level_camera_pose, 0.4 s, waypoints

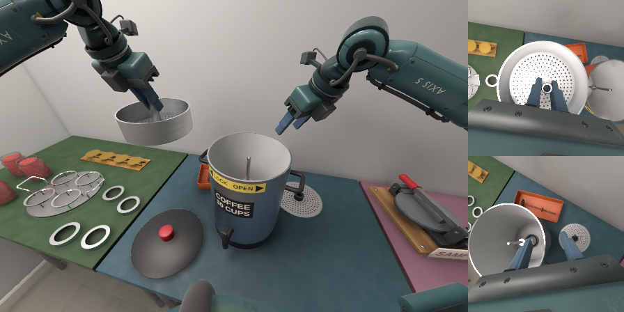R 147 193 395, -26 87 41, 86 1 51, 55. L -205 141 413, 15 89 42, 94 0 -34, 18. Base. Head -10 36. Camera 545, 0 59 81, 100 0 0
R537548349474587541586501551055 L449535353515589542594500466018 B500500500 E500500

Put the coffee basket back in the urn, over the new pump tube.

R562561359488591541596499529059 L466537349520589540589500455000
